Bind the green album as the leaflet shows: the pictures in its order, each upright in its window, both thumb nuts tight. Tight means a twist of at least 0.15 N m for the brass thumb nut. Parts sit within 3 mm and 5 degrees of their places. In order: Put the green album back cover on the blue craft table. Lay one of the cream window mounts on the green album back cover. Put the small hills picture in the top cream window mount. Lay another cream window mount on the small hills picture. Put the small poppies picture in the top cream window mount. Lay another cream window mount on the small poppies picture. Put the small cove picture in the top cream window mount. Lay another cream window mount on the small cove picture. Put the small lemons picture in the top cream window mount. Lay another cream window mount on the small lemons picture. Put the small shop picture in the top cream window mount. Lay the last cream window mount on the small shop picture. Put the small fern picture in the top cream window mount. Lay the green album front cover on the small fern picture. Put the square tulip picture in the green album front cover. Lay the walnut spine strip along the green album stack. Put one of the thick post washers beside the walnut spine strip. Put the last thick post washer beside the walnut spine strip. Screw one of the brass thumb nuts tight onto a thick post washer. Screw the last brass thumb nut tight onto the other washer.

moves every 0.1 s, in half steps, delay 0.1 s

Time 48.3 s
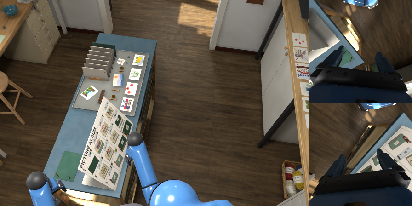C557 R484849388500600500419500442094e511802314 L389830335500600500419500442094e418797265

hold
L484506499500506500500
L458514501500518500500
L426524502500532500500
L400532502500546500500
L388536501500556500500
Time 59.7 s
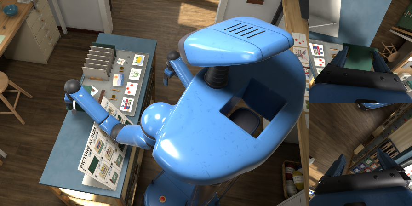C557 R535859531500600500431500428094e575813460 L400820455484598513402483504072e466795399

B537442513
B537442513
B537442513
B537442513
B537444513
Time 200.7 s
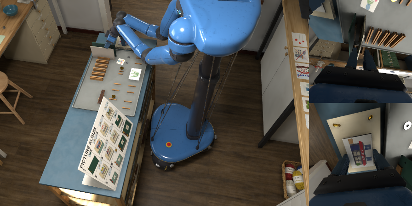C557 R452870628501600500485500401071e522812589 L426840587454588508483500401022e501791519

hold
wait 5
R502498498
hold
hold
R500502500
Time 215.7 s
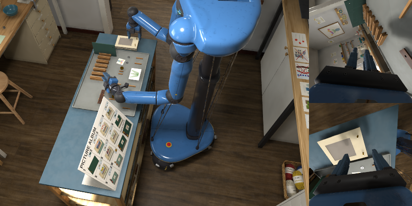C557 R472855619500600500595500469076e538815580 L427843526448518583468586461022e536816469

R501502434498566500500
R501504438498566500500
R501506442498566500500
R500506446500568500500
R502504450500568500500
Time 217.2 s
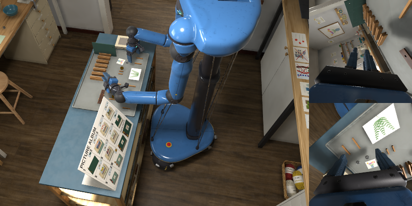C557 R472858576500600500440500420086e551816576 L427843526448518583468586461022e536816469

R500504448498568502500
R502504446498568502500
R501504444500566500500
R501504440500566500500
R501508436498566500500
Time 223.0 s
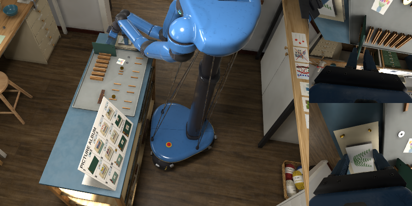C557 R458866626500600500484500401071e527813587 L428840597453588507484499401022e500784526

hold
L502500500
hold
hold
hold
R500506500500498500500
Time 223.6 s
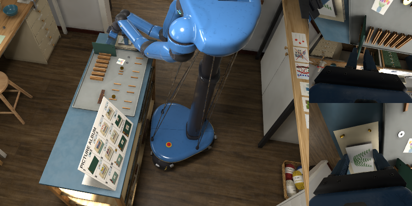C557 R458866626500600500484500401071e527813587 L428840597453588507484500401022e500784526

R500512500
R502514500
R502510500
hold
R500500500
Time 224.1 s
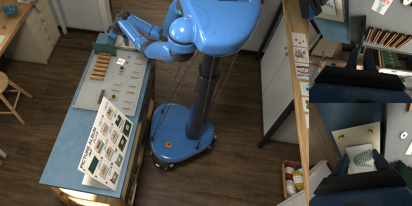C557 R458868626500600500485500401071e527813586 L428840597453588507484500401022e500784526

R500500500
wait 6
R500500500498500500510
hold
R500498500
hold
hold
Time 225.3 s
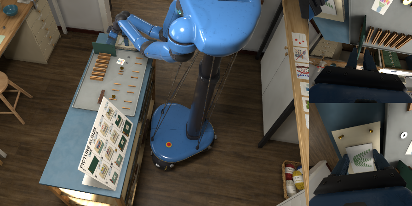C557 R458868627500600499485499401075e527813587 L428840597453588507484500401022e500784526

hold
hold
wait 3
L494510500
L486530501
L480542502500502498500
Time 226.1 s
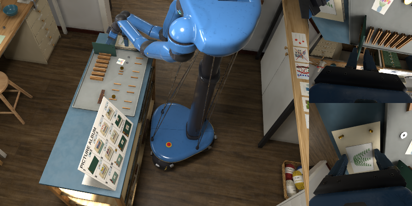C557 R458868626500600499485499401081e527813587 L427842597453588507484500401022e499784526

L478542504
L484532503
hold
L500502500
hold
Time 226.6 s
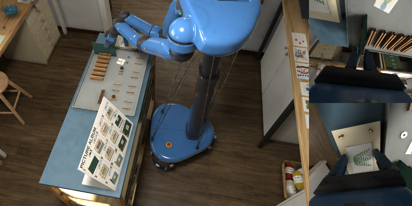C557 R458868627500600499485499401081e527813587 L423850597454589508483500402022e495777530

L500498500502500500478
hold
L500500500500500500500
hold
hold
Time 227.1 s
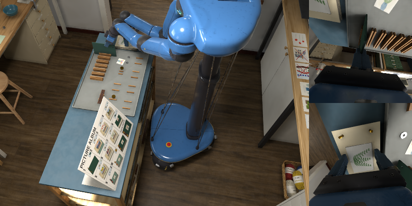C557 R458868626500600499485499401081e527813587 L423850597454589508483500402004e495777530

hold
hold
hold
R500500498
hold
hold
R500500500500500500486
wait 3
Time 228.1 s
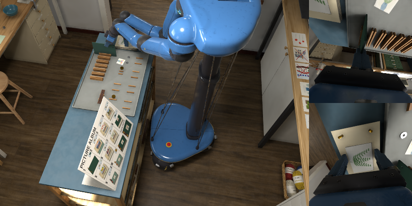C557 R458869626500600499485499401081e527813587 L423850598454589508483500402004e495777530

hold
hold
R502500500500500502514
hold
hold
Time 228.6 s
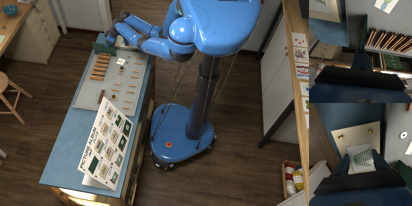C557 R458869626500600499485499401067e527813586 L423850598454589508483500402004e495777530

hold
hold
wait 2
L500474498
L500448498
L500440496502500500500
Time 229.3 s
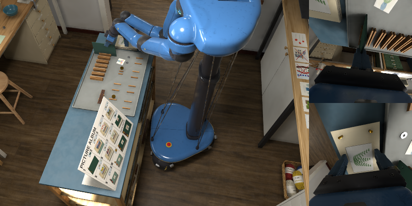C557 R458869626499600499485499401081e528814586 L423847597454589508483500402004e495778529

R500496498502498500506 L501448492506502500500
R500478496502494500500 L503474490520508496500
R500460494504486504500 L505500486534516493500
R499462490509470507500 L510520481547520490500
R499472484513456511500 L516528477555524489500
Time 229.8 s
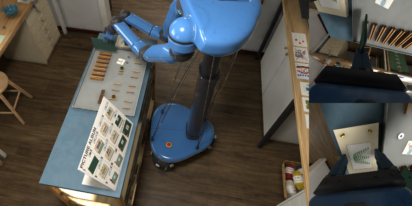C557 R458863626497600502494502400087e529814585 L424838595460587529475520405004e499794514

R500480476515448513500 L523526464557524489500
R502482472517446513500 L532518453559522491500
R505474463515442511500 L540510447562518493500
R508462455513442509500 L542504446562512497500
R510452445513444509500 L539496457560506501500
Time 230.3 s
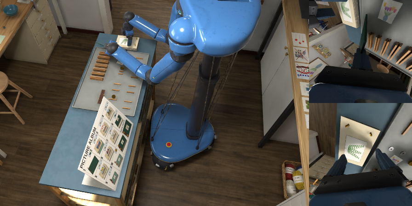C557 R458856618483598511543518411087e541816578 L432843583477559577462568437004e512810488

R511448439513446507500 L533492467558498503500
R507446435513446507500 L528490476554492504500
R502448430513446509500 L524492480548490504500
R498450426511446509500 L522492480547490504500
R492452424511446509500 L520492478547490504500
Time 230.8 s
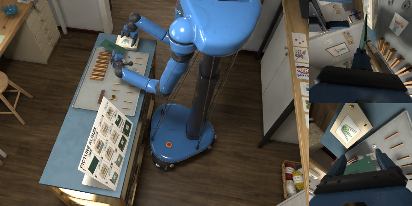C557 R460843602470595512576531443087e550816575 L440841576473518595461588472004e522814479

R488458425511446507500 L520492478542490503500
R486468429509448507500 L518492478536490503500
R483486445506458505500 L511496483526492502500
R481508465504472504500
R485516483500486502500 L500498500504498500500
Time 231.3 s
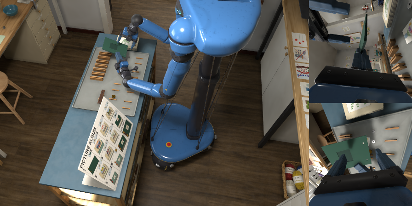C557 R457834582460591503591540491087e552815576 L445839570464482592460591502004e526815477

R492510495
hold
hold
hold
hold
R494514502
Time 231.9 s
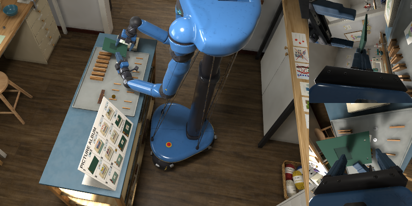C557 R455836580459591502591541494087e552816576 L445839570463482591460591502004e526815477

R488530505
R488530505
R490522503
R494512500502500500500
hold
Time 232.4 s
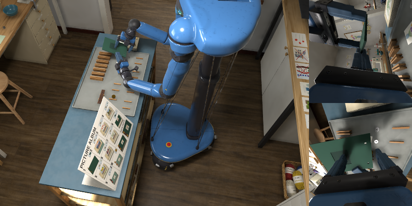C557 R452842581459591502591541494087e551816576 L445839570463482591460591502004e526815477

hold
R500500498500500500476
hold
R500500500
hold
hold
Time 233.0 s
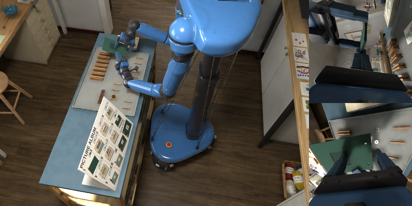C557 R452842581459591502591541494081e551816576 L445839570463482591460592502004e526815477

hold
hold
hold
L500498500500500500518
hold
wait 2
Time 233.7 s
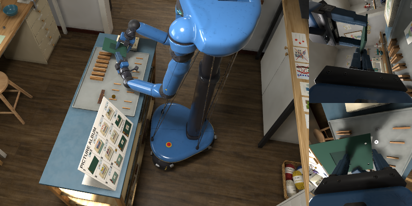C557 R452842581459591502591541494068e551816576 L445839570463482591460591502015e526815477

L502500500
hold
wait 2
L510506473
L521510444
L531512419
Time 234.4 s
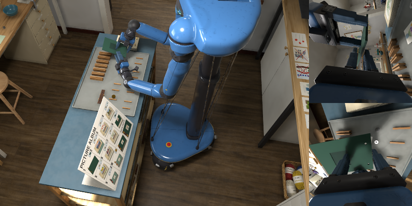C557 R452842581460591502591541494068e551816576 L446840566463482591460592502022e530815473

R502498504 L532510401496500500500
R506504526500502494500 L519494390486498499500
R512514553499502486500 L503478387475494494500
R521522585498504478500 L494474384465490487500
R527528608498506470500 L492474382458486481500
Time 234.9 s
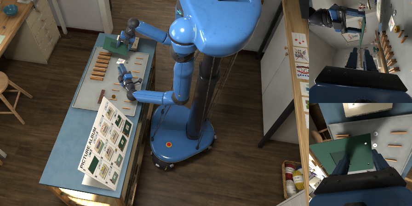C557 R454844589466594502594534493068e547816576 L452839538460496592463592488022e550815466

R528528618497508466500 L494476380454484480500
R530528616499508464500 L496476378452482478500
R527530606499506468500 L500474376448480476500
R523532590500504476500 L503472371446480476500
R515538559501502486500 L507470371444480477500
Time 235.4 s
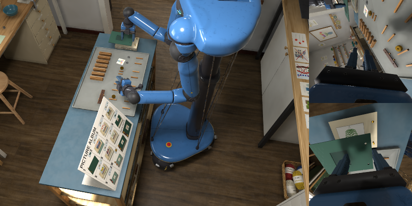C557 R461852617493600500599507487068e534815582 L451833508452540578484584448022e559813471

R508540527502502494500 L511468371442480477500
R503526510 L513472368444486482500
L515478366449492490500
R500500498500500500500 L517482368453498496500
L519486368456504500500
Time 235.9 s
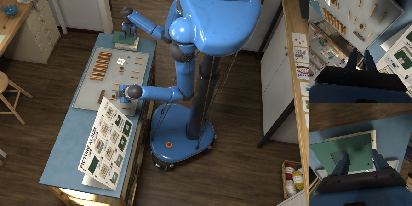C557 R463860626500600500599500485068e531814585 L455825472453578540506548413022e550815473

L521490368460508501500
L521492370462510503500
L518498372464512505500
L512504379466512505500
L504514407474510504500
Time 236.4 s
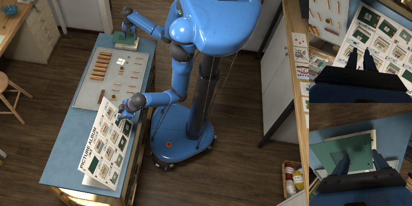C557 R463860625500600500599500485068e531814585 L460823437452587513498514401022e540816471

L497518438482506503500
L495512468490502501500
hold
L498500500498500500500
hold
